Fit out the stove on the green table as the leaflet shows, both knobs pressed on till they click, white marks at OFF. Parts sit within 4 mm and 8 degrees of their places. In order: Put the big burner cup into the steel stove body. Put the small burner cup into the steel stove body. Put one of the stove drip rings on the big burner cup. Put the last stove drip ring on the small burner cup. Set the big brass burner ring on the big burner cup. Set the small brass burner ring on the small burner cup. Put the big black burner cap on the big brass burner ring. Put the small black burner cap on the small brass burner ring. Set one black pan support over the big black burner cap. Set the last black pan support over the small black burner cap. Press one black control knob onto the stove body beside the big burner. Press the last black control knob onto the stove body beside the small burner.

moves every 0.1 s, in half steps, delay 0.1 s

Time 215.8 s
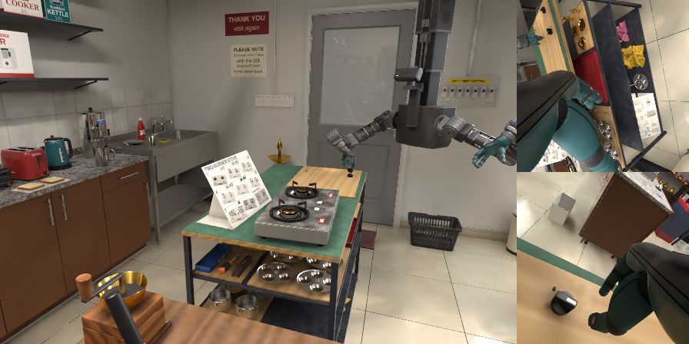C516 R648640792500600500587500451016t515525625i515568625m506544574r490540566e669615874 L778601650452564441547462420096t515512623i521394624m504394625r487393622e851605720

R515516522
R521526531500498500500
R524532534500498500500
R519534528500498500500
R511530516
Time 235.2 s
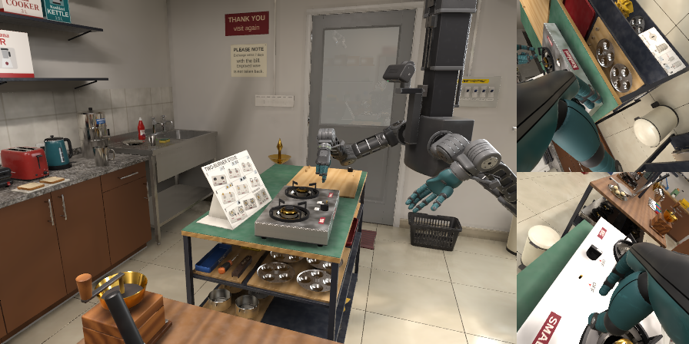C516 R583618650497600497470496405016t515525624i515569625m506543574r490541566e631611744 L633601503430564469506462408096t515512623i521394624m504394625r487393622e730605532

R535500605502506496500
R535502606501508498500
R535504606501508498500
R535504605501508498500
R534504604501508498500
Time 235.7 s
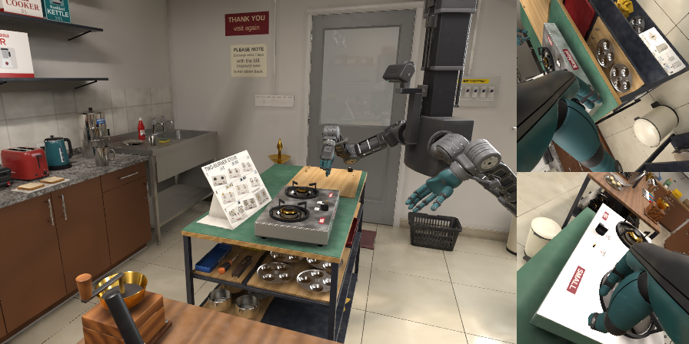C516 R593618678497600497463496407016t515525624i515569625m506543574r490541566e644615768 L633601503430564469506462408096t515512623i521394624m504394625r487393622e730605532

R533506606501508498500
R533508606501508498500
R535506605501508498500
R536508603501506498500
R535508600503506499500
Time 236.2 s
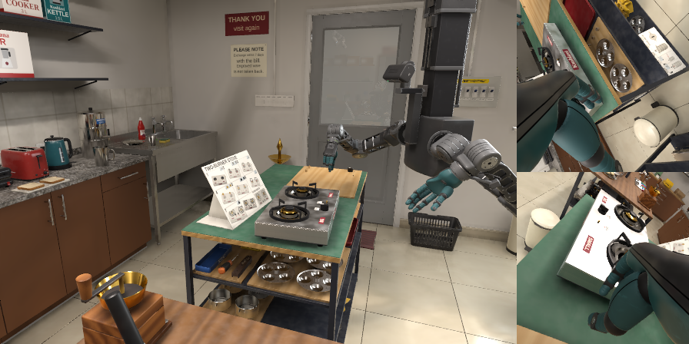C516 R602620706498600497456497410016t515525624i515569625m506543574r490541566e665610791 L633601503430564469506462408096t515512623i521394624m504394625r487393622e730605532

R528506577503506499500
R520504554501504498500
R515504541
R514502539500504500500
R516502539e546454520
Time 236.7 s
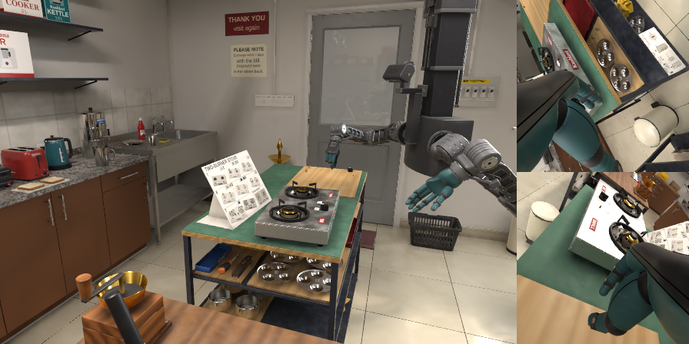C516 R609621725498600498453498412016t515525624i515569625m506543574r490541566e685595805 L633601503430564469506462408096t515512623i521394624m504394625r487393622e730605532

R517504542e543506506
R517506547501502498500e542562490
R519506552501504498500e545574482
R520504554501506498500
R527506573503506499500
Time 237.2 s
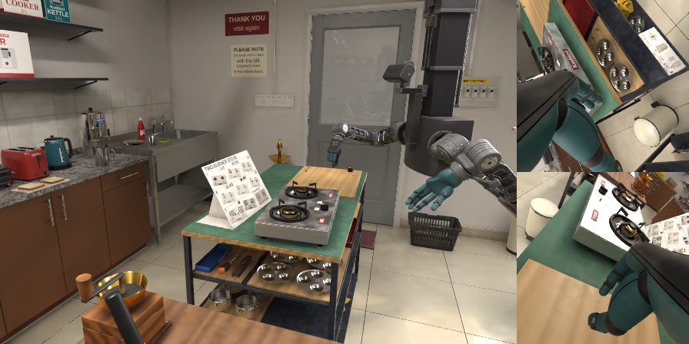C516 R614623738498600498450498414016t515525624i515569625m506543574r490541566e700603804 L633601503430564469506462408096t515512623i521394624m504394625r487393622e730605532

R535508591503506499500
R542512599501508498500
R541512601501508498500
R541510603503508499500
R541510603503508499500
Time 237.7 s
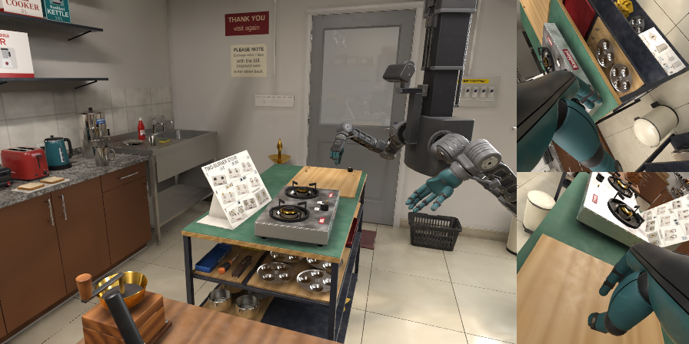C516 R623625760498600498445498417016t515525624i515569625m506543574r490541566e713616797 L633601503430564469506462408096t515512623i521394624m504394625r487393622e730605532

R541512601501506498500
R540514600501506498500
R537514601501508498500
R539516602503508499500e524498495
R539518602503506499500e529484504
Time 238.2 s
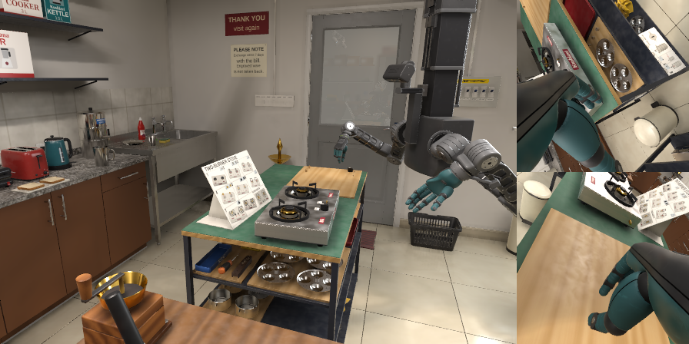C516 R635628789499600499438498421016t515525624i515569625m506543574r490541566e725621790 L633601503430564469506462408096t515512623i521394624m504394625r487393622e730605532

R539518602501506498500e528470510
R537518601501508498500e520474509
R537520601503508499500
R538522599503508499500
R538522599501508498500e505476513
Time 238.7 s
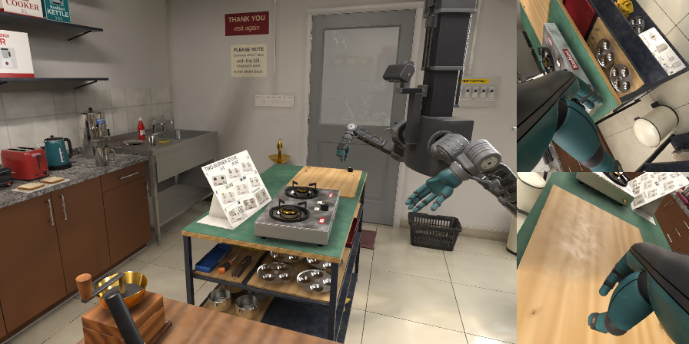C516 R645633814499600499434499425016t515525624i515569625m506543574r490541566e729617792 L633601503430564469506462408096t515512623i521394624m504394625r487393622e730605532

R535520591501506498500e508460521
R531518583503506499500e503466519
R522516564
R516512544503504499500
R508506523
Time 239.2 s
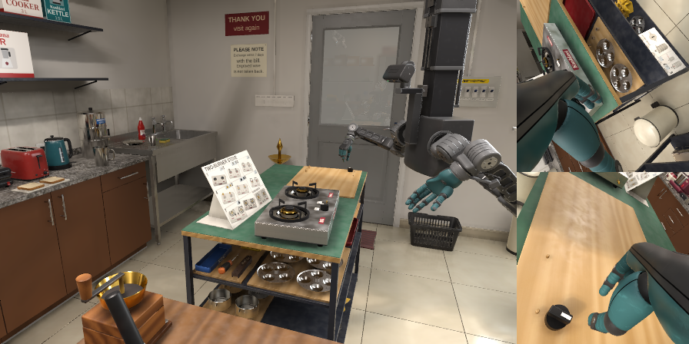C516 R654638836500600499429499429016t515525624i515569625m506543574r490541566e729610796 L633601503430564469506462408096t515512623i521394624m504394625r487393622e730605532

hold
hold
hold
R509508489
R519520480500498500500
